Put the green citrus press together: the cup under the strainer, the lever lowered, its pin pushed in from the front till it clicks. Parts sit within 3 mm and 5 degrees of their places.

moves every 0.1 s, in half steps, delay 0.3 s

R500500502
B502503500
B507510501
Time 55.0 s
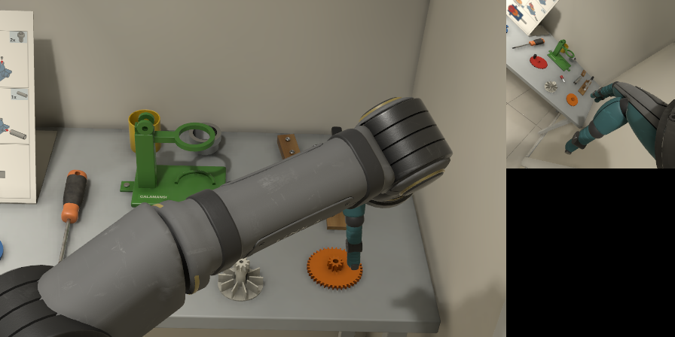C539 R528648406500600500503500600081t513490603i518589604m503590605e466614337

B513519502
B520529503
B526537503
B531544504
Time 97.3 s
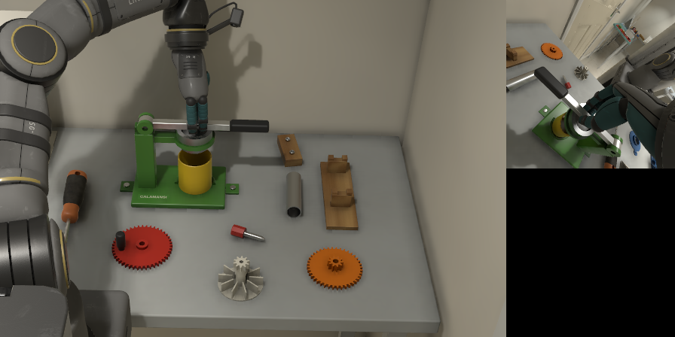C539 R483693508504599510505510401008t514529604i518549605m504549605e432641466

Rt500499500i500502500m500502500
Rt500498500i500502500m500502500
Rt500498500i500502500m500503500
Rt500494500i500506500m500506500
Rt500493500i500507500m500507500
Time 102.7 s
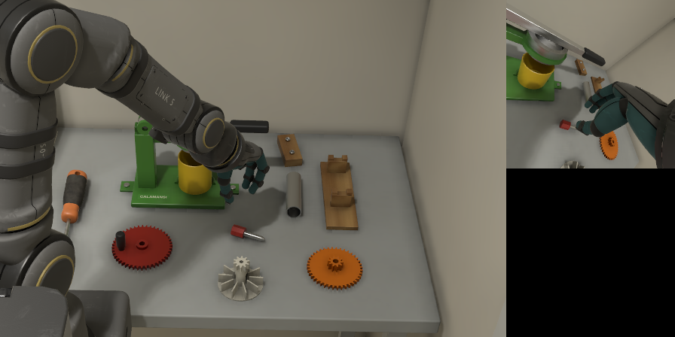C539 R499705482499600501566500575027t513520604i518559605m504559605e449603417

R499504504500480500500
R500506502500476500500
R500510502500468500500
R500514502500466500500
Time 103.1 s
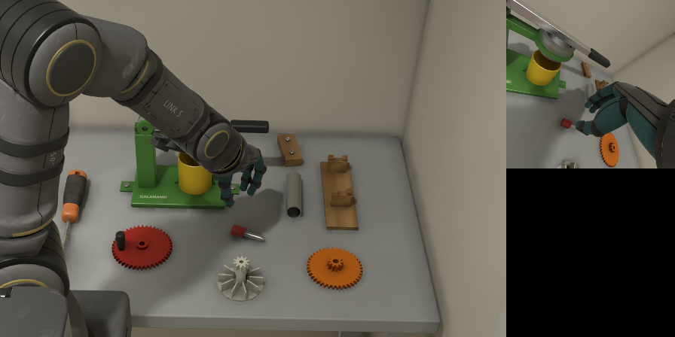C539 R499706482500600501557500582027t513520604i518559605m504559605e455604413

R502516502500470500500
R500526502500478500500
R500536500
R500534500500494500500
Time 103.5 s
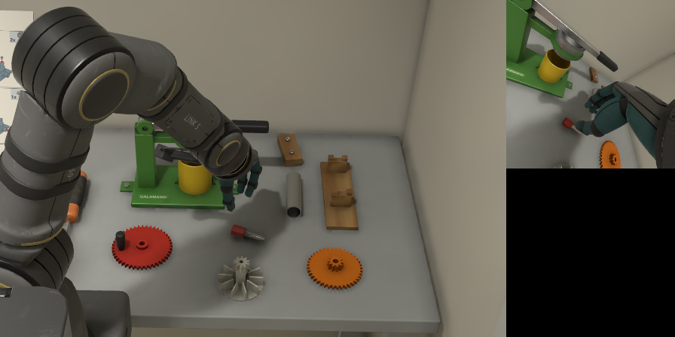C539 R499708482500600500541500591027t513520604i518559605m504559605e465607407

hold
hold
hold
hold
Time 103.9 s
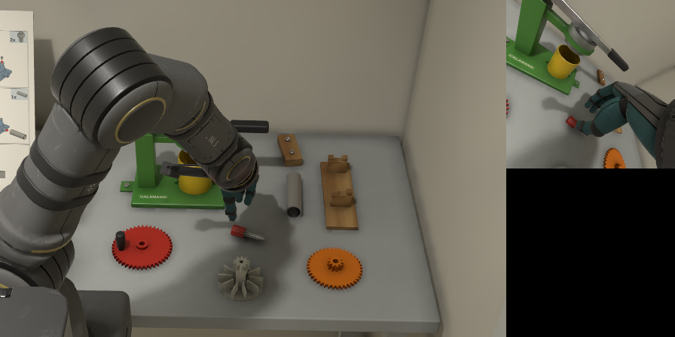C539 R499713482500600500534500594027t513520604i518559605m504559605e471609407

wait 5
R500516502498498500500
R500534502
R500546502
R500548502500498500500
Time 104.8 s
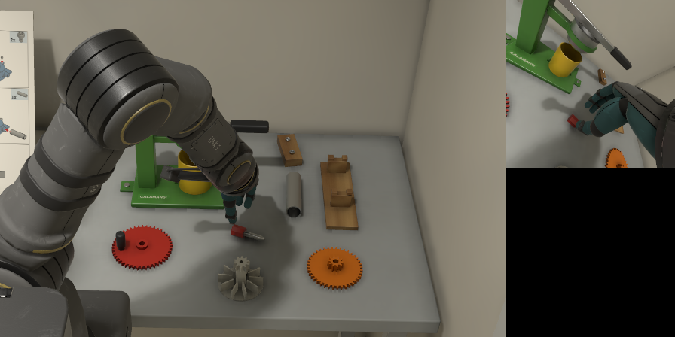C539 R499714482500600500534500594027t513520604i518559605m504559605e471610408

R500540502
R500532502
R500518500
hold
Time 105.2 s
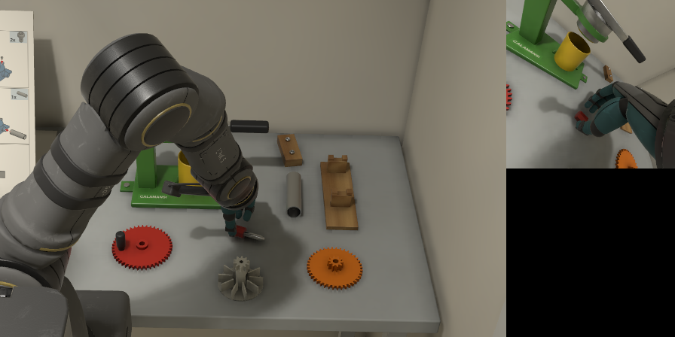C539 R499722482500600500532500595027t513520604i518559605m504559605e477613411

R500502500
hold
hold
hold
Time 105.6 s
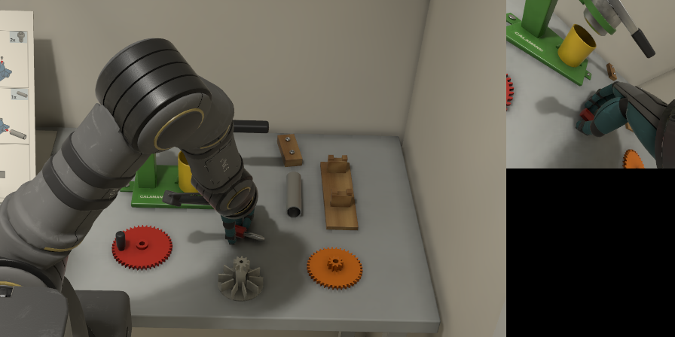C539 R499725482500600500532500595027t513520604i518559605m504559605e478614412

hold
hold
R500498502
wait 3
Rt500502500i500498500m500498500
Rt500505500i500496500m500495500
hold
Rt499504500i500496500m500495500
Rt499504500i500496500m500495500
Rt500504500i500496500m500495500
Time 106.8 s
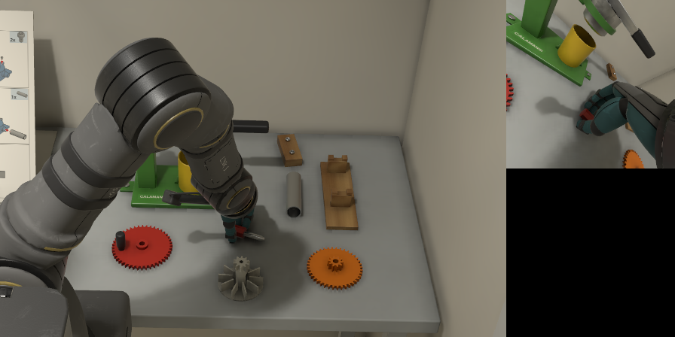C539 R499724482500600500532500595020t513523604i518556605m504555605e478614413

Rt500499500i500496500m499500500
Rt500503499i500499499m500499499
Rt501510497i499496498m500497498
Rt502517495i499493497m500495498
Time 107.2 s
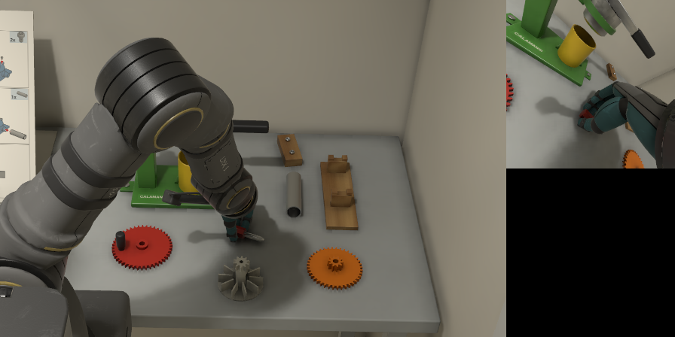C539 R499724482500600500532500595015t513525605i518553605m504552606e478614413

Rt501517494i499491497m500495498
Rt501515495m500494498
R502496502
R502478502
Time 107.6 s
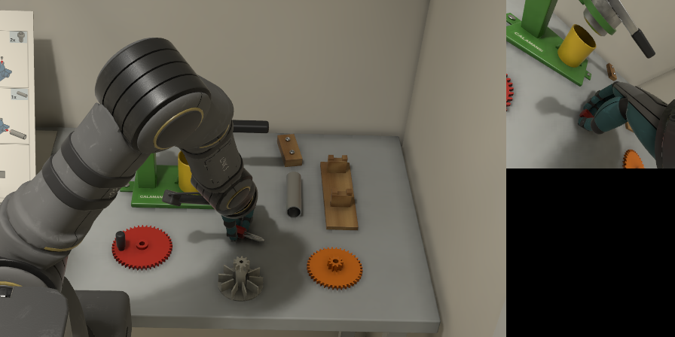C539 R499724482500600500532500595013t513527604i517553605m503552605e478614413

R500456500500498500500
R497442490500492500500
R494440481500484500500
R492448471500474500500
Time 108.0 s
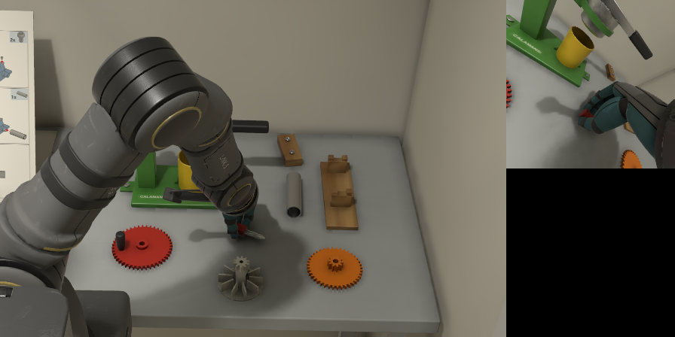C539 R499721482500600500532500595013t513527604i517553605m503552605e476613411

R490454466500466500500
R486460470500460500500e506516420
R483462476500456500500e507520430
R478466483500454500500
